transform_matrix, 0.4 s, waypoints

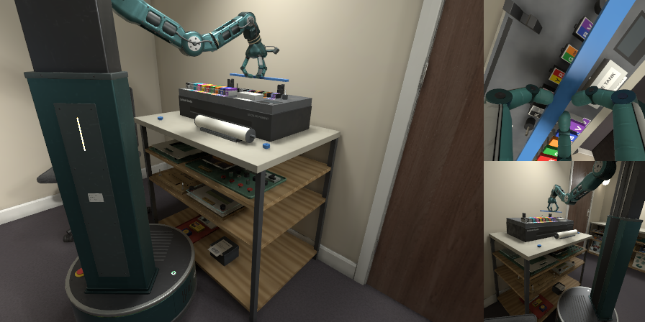R 351 -535 1006, -11 -1 -99, -73 68 8, 28, tips 0 -26 136, 18 10 135, -18 10 135. Base. Camera -897 -460 1107, 92 -1 -38, -1 -100 2
matrix: -0.678 -0.726 -0.114 0.351 -0.730 0.684 -0.011 -0.535 0.086 0.076 -0.993 1.006; gripper: 0.028; thumb: 0.000 -0.026 0.136; index: 0.018 0.010 0.135; middle: -0.018 0.010 0.135
base: 0.000 0.000 0.000

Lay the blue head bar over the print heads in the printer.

matrix: -0.709 -0.696 -0.114 0.341 -0.699 0.715 -0.019 -0.546 0.095 0.067 -0.993 0.982; gripper: 0.013; thumb: 0.000 -0.018 0.131; index: 0.018 0.004 0.133; middle: -0.016 0.004 0.132
